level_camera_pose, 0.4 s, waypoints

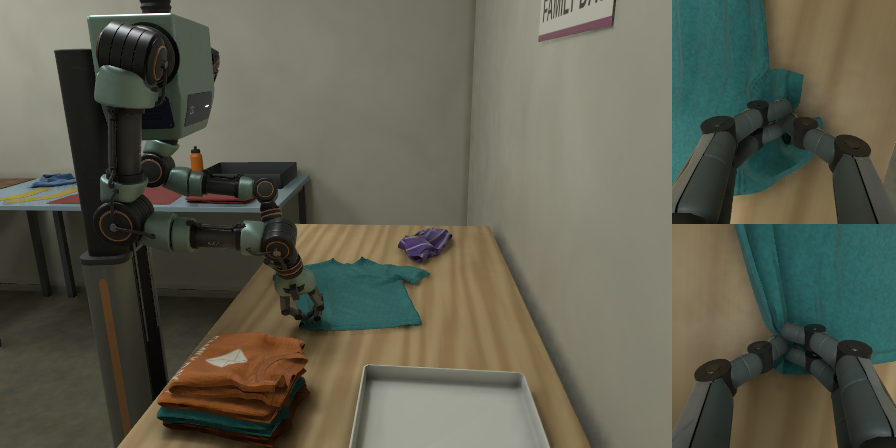R -83 544 1107, 18 92 34, 98 -20 1, 0, tips 0 -6 142, 12 6 144, -12 8 145. L -162 535 1382, 21 91 -37, -98 22 -1, 0, tips 0 3 142, 12 -2 143, -12 -7 145. Base. Camera 565, -1 28 96, 100 3 0
R479636527518592534598480501000t500500500i500500500m500500500 L459634596521591463402522499000t500500500i500500500m500500500 B500500500

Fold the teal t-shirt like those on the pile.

R480633527518592534598481500000t500517491i500487493m500484493 L464627596521591464402521498000t500483490i500510495m500517493
